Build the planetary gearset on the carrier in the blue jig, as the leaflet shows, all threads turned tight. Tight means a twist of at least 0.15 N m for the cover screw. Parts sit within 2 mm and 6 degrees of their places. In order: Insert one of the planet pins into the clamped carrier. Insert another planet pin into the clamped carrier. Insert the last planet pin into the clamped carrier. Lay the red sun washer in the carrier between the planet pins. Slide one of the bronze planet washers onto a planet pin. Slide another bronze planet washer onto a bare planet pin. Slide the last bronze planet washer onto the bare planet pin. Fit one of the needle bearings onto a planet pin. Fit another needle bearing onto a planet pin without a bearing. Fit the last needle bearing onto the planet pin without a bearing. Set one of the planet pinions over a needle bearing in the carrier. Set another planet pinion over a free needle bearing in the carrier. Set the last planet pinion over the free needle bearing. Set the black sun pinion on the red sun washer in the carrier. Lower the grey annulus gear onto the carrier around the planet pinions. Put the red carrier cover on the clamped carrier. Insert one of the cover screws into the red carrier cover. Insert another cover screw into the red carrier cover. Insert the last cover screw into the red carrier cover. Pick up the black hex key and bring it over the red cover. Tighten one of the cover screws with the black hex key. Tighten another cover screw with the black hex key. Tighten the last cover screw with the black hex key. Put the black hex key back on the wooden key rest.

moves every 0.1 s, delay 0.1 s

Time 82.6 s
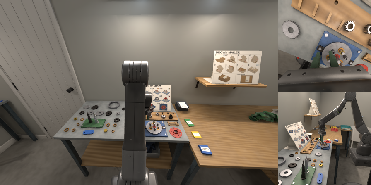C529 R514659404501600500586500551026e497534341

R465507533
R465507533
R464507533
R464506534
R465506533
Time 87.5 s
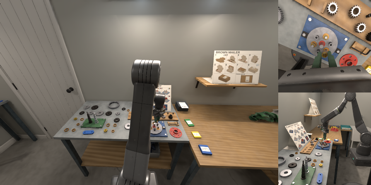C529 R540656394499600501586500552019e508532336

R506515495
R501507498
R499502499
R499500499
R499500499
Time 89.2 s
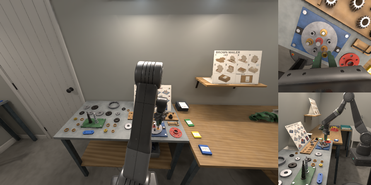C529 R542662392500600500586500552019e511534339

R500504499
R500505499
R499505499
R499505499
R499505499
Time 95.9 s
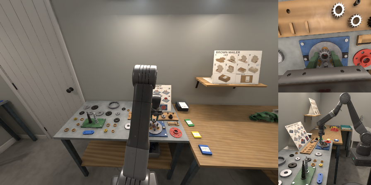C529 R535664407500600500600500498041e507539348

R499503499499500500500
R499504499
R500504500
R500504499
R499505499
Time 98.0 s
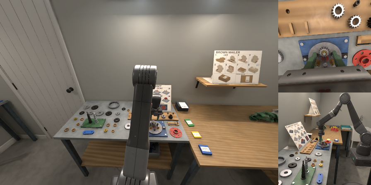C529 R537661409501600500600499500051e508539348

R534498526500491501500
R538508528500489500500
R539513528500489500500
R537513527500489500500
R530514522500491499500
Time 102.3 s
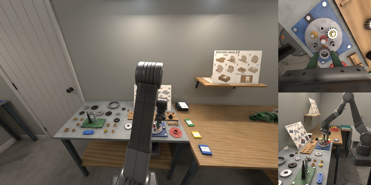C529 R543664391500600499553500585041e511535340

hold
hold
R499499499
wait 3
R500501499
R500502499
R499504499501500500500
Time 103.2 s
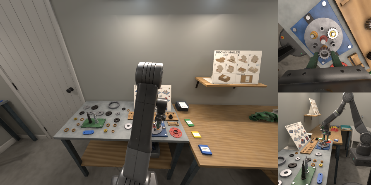C529 R543665391500600500553500585041e511535341

R499504499
R499504498
R500505499
R500505499
R499504499
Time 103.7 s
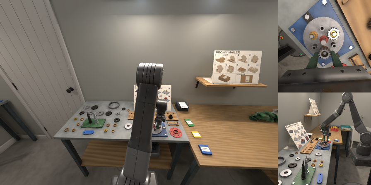C529 R543668391500600500553500585041e512537342

R499504499
R499505499
R500505499500500500510
R500503499
hold
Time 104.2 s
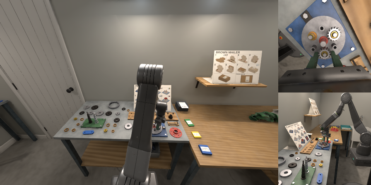C529 R543671391500600500553500585041e513538345

hold
hold
hold
R499483499
R499468502500500500506
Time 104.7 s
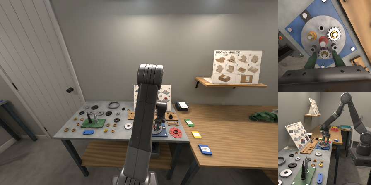C529 R543671391500600500553500585051e513538345

R501469515500498500500
R503480532500496500500
R504494544500495500500
R505505548500495500500
R505510550500495500500
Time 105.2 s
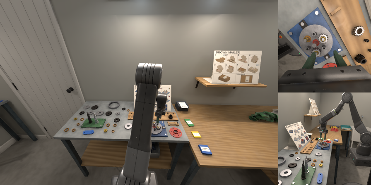C529 R544659404500600500549500587057e511538344

R505510550500494500500
R504510549501494499500
R504510547501495499500
R504511538501496500500
R503513526501497500500
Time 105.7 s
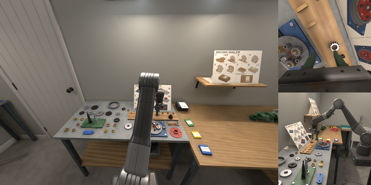C529 R547666434500600500539500592057e514557365

R501510513501498500500
R499505503
R499501499
R499500499
R500500499
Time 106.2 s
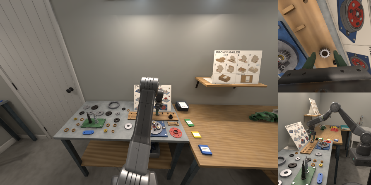C529 R548670439500600500536500593057e515560368

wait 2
R499499499
R499500499
R499504499
R499509499
R499509499
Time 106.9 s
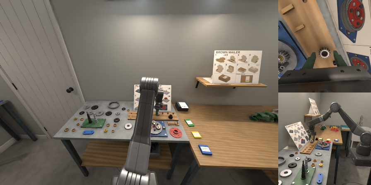C529 R548671439500600500536499593057e515561369

R499507499
hold
hold
R499499499500500500475
hold
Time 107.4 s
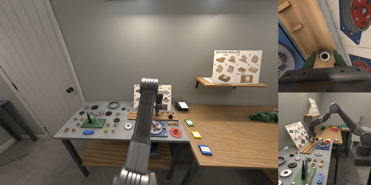C529 R548675439500600500536500593057e515562370

hold
hold
hold
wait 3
R499482497500499500500
R497467494500497500500
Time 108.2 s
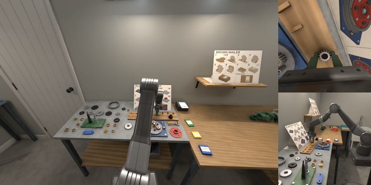C529 R548674438500600500536500593041e515563370

R491466482500491500500
R485476471500486500500
R483484465500483500500
R482490464500482500500
R482492464499482500500
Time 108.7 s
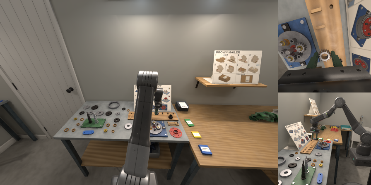C529 R541660424500600501511499599041e510546356

R483492464499482500500
R483492465500481500500
R482492465500481500500
R482492464500482500500
R483493464500483500500
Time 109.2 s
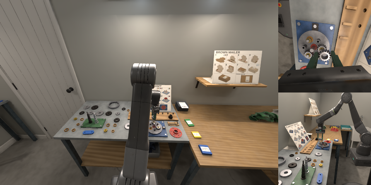C529 R532657407500600500479500598041e506537345

R483498465500483500500
R484504468499484500500
R490514479499489500500
R496521491500495500500
R499518497
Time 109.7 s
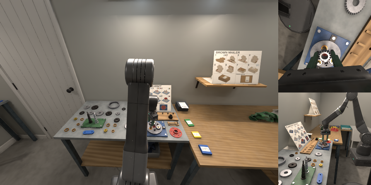C529 R525660392500600500454500589041e502531336

R499509499
hold
R500500499
hold
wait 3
R500501499
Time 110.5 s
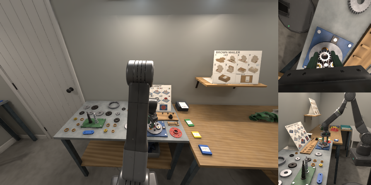C529 R525664392500600500454500589041e502533339

R500503500
R499505499
R499505499
R500505499
R500504499
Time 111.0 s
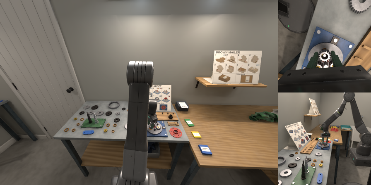C529 R525667392500600500454500589041e502535341

R500504499
R499505499
R499505499
R500505499
R500504498500500500510
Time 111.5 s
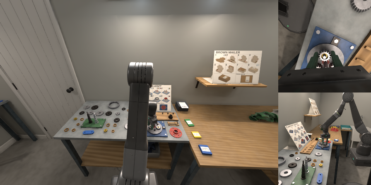C529 R525670392500600500454500589041e503536343

hold
hold
hold
hold
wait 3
R500484500
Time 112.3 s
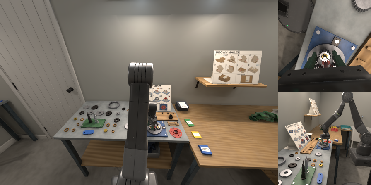C529 R525671392500600500454500589051e503536344

R502470501
R511467506501503500500
R523473514500505500493
R533486521500507500500
R538499525500508500500
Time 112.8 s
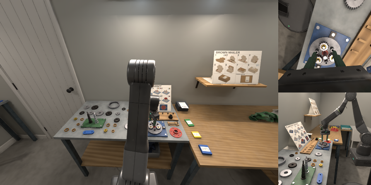C529 R530658395500600500457500590051e504532337

R540504526500508500500
R541504526500508500500
R541503525500509499500
R541504525500509499500
R540504525501508500500
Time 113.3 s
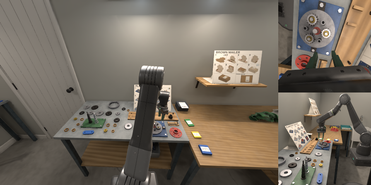C529 R552659409500600499472500596044e515541348

R540504525501508500500
R540503525500509499500
R538504525500508499500
R530507520501506500500
R520510513501505500500
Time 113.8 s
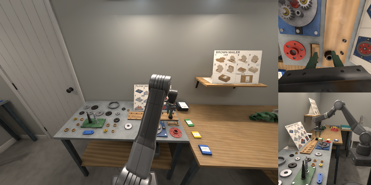C529 R576663425500600499489501599044e530558361

R510508505
R502505501
R499502499
hold
hold
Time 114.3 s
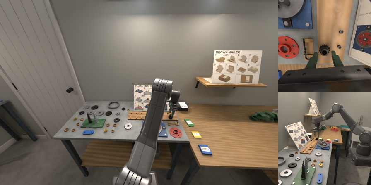C529 R580666428500600500492500600044e532561363

R499499500
hold
R499499499
R499500499
R499505499
R499509499500500499500
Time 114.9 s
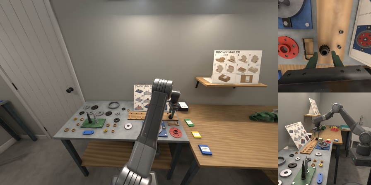C529 R580667428500600500492500600044e532562364

R499510499
R499508498
hold
R500501499
R499499499500500500475
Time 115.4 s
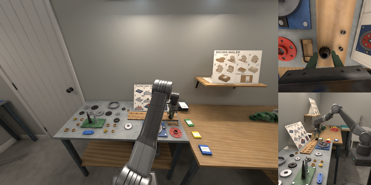C529 R580671427500600500492500600044e532563364

R499499499
hold
hold
hold
hold
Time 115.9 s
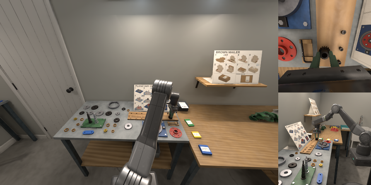C529 R580671428500600500492500600027e532563365

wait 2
R496482497
R491467493
R477467484500499500500
R463478475
R455485470500499500500
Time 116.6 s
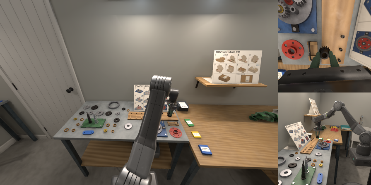C529 R573661423500600500491500600027e528555359

R454488469500498500500
R455489469
R455490469500499501500
R454490469500498501500
R456491470
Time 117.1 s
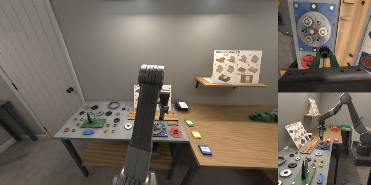C529 R546654405500600500488500599027e511536342

R463497475
R473504481500499500500
R486506490
R496504496
R500503499
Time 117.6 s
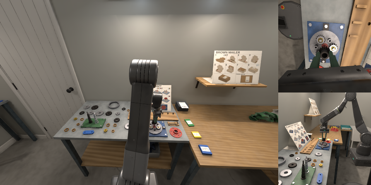C529 R534656397500600500487500599027e506532336

hold
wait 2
R499500499
R499501499500501500500
R500503499
R500504499500501500500
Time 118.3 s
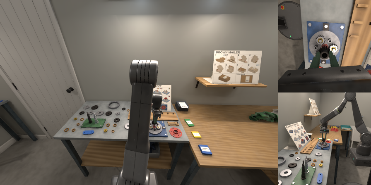C529 R534657397500600500487500599027e506533337

R499504499
R499504499
R500504499
R500505499
R499505499
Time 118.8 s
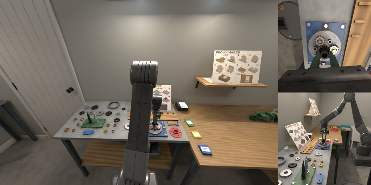C529 R534660397500600500488500599027e506534340

R499504499
R500504499
R500504499
R500504499
R499504499
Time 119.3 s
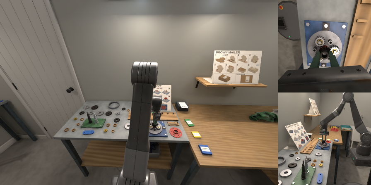C529 R534663397500600500488500599027e507535341

R499504499
R499504499
R500505499
R500505499
R499504499500500500510
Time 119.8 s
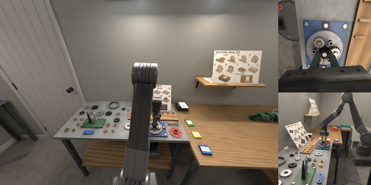C529 R534666397500600500488500599027e507537343

R499502499500500500505
hold
hold
hold
hold
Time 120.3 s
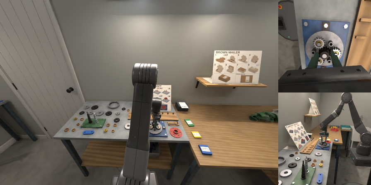C529 R534667397500600500488500599032e507537344

hold
hold
R500492498
R500484499
R500483499
R499487499
